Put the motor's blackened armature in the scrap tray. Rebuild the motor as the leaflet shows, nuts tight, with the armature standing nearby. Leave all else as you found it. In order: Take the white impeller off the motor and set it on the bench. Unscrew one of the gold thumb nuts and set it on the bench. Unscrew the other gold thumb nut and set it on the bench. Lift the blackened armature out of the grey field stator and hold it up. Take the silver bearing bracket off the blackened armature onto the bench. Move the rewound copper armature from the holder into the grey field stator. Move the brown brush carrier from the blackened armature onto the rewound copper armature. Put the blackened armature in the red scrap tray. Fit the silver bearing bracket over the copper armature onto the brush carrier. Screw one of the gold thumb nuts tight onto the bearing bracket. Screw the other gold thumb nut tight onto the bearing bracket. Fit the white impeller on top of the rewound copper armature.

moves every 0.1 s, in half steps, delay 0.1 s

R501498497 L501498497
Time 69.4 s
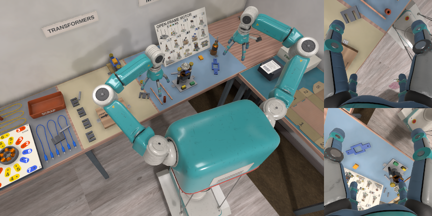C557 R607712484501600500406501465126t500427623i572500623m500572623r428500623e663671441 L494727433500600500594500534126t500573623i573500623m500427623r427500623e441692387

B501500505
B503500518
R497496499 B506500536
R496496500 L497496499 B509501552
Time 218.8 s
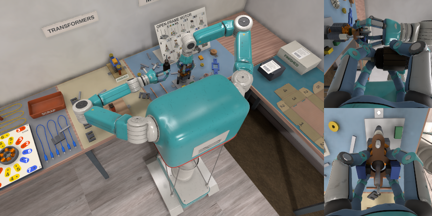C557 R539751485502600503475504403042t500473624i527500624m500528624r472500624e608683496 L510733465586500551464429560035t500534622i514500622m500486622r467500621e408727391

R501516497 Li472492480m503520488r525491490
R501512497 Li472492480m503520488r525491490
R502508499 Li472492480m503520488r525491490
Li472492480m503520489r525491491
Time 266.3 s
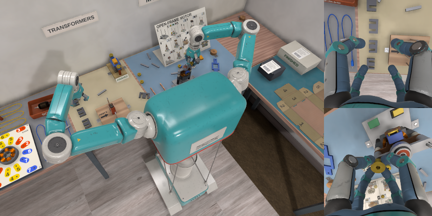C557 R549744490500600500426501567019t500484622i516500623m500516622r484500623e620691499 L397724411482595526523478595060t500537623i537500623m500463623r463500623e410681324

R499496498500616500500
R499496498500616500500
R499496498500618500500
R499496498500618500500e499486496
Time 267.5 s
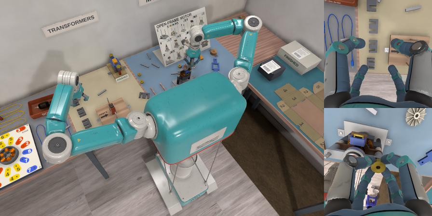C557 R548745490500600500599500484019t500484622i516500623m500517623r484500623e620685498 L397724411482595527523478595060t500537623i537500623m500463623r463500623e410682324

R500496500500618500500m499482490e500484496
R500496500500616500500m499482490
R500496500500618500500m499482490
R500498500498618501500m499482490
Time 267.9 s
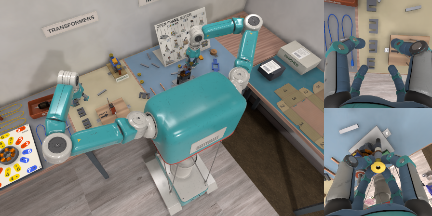C557 R549745490500600500552500414019t500484622i516500623m500517623r484500623e620682497 L397724411482595527523478595060t500537623i537500623m500463623r463500623e410681324

R500496500498618501500m499482490
R500496500499618498500m499482490
R500498500499616498500m499482490e496482495
R500496500500616500500m499482490
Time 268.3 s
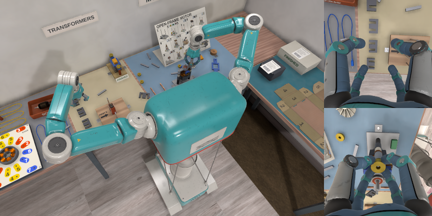C557 R549745490500600500468500405019t500484622i516500623m500517623r484500623e620681496 L397724411482595527523478595060t500537623i537500623m500463623r463500623e410681324

R501496497500606500500m499482490
R502498499500590500500m499482490
R500496500500552500500m499482490
R500496500500520500500m499482490
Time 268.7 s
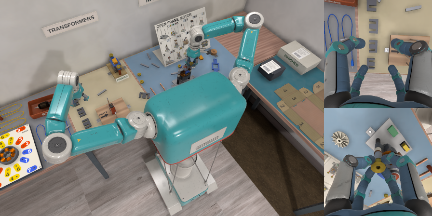C557 R549745490500600500412500453019t500484622i516500623m500516623r484500623e620678495 L397724411482595526523478595060t500537623i537500623m500463623r463500623e410681324

Rm499482490
Rm499482490
Rt500509495i485500492m499486493r515500492
R500498500500498500500t500503499i495500498m500495498r505500498
R500498500500490500500t500499500i501500500m500501500r499500500
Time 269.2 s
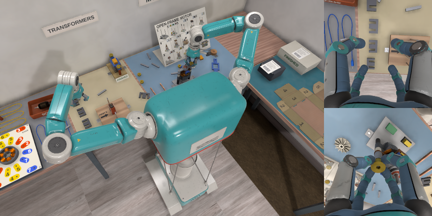C557 R549745490500600500408500461019t500484622i516500623m500516623r484500623e619678495 L397724411482595527523478595060t500537623i537500623m500463623r463500623e410681324

R502496499500460500500t500498500i502500500m500502500r498500500
R500498500500428500500t500497500i503500500m500503500r497500500
R500498500500402500500t500497500m500503500r497500500
R499498498500388500500i502500500e503506503
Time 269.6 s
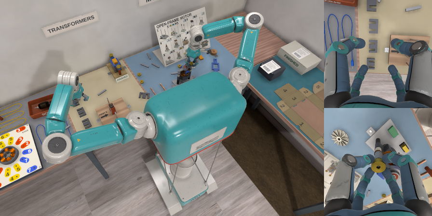C557 R549745490500600500422500437024t500482623i519500623m500519623r482500623e620679496 L397724411482595527523478595060t500537623i537500623m500463623r463500623e410681324

R501496497501382502500r497500500
R499496498501380502500t500499500i502500500
R499498498502382499500t500499500m500501500
R499498498502380499500e497506503
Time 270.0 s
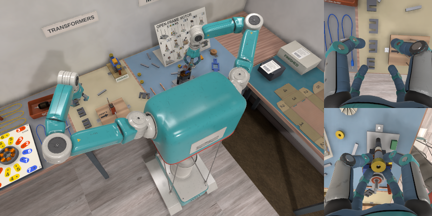C557 R548744490500600500495500400028t500479623i521500623m500521623r479500623e620681496 L397724411482595527523478595060t500537623i537500623m500463623r463500623e410681324

R499498498501380502500t500499500
R502496499501380502500
R502498495500380500500
R499498496502380499500e497506503
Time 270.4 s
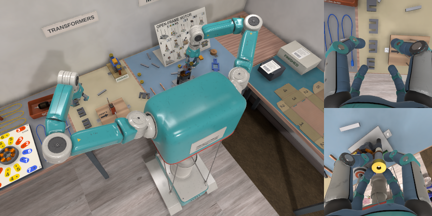C557 R548744491500600500574500432030t500478623i522500623m500522623r480500623e620683497 L397724411482595526523478595060t500537623i537500623m500463623r463500623e410681324

R499498498501380502500
R502496499501382502500
R502496499501382502500
R501498497502380499500
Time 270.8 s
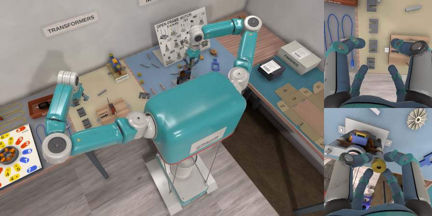C557 R548744490500600500599500513030t500478623i522500623m500522623r478500623e620685498 L397724411482595527523478595060t500537623i537500623m500463623r463500623e410681324

R501498497502380499500e499506503
R501496497500382500500
R502496499501382502500
R502498499501380502500
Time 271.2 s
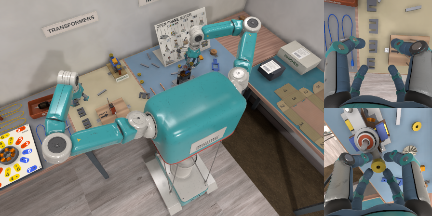C557 R548744490500600500553500585030t500478623i522500623m500522623r478500623e620687498 L397724411482595527523478595060t500537623i537500623m500463623r463500623e410681324

R502498499500380500500e501508502
R501498497500380500500
R500496500501380502500
R500498500503380501500e501508502
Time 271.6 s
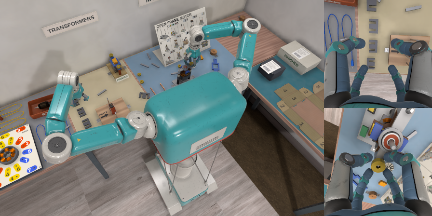C557 R549744490500600500469500595030t500478623i522500623m500522623r478500623e620690499 L397724411482595526523478595060t500537623i537500623m500463623r463500623e410681324

R501498497502380499500
R501496497502382499500
R502498499500394500500
R500498500500410500500
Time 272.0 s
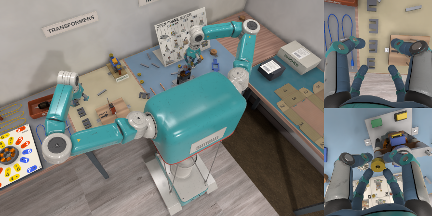C557 R549744490500600500407500537030t500478623i522500623m500522623r478500623e620692499 L397724411482595527523478595060t500537623i537500623m500463623r463500623e410681324

R500496500500446500500e500500500
R500496500500480500500
hold
R501498497
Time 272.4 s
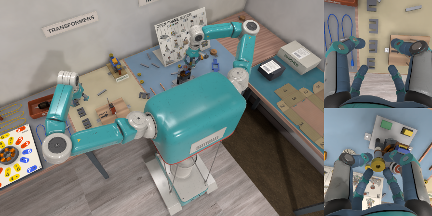C557 R549744490500600500400500495030t500478623i522500623m500522623r478500623e620693499 L397724411482595527523478595060t500537623i537500623m500463623r463500623e410682324

Rt500504500i496500500m500496500r504500500
R501498497501502502500i495500500m500495500r505500500
R501498497501510502500t500504500i495500500m500495500r505500500
R503498497500540500500t500504500i494500500m500495500r505500500
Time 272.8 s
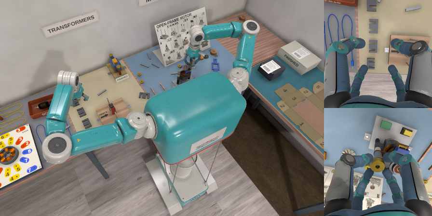C557 R549744490500600500400500495025t500481623i520500623m500520623r481500623e620693499 L397724411482595527523478595060t500537623i537500623m500463623r463500623e410682324

R501498497499572498500t500504501i495500500m500499500r501500500
R501498497499598498500t500505500i494500499r500500499
R501498497498612501500t500504498i493500496m500491496r509500496e501490497
R501498497498618501500t500507495i487500493m500484492r516500492
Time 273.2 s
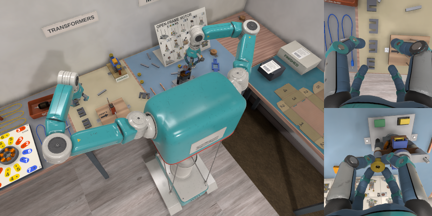C557 R549744490500600500409500541021t500484624i516500624m500519624r481500624e620692499 L397724411482595527523478595060t500537623i537500623m500463623r463500623e410682324

R501498497500618500500t500508495i486500492m500482492r518500492
R501498497499618498500t500508495i485500492m500482491e501486497
R501496497497620499500t500510495i483500491m500481490r518500491
R501496497498620501500t500511494i481500489m500479489r519500490
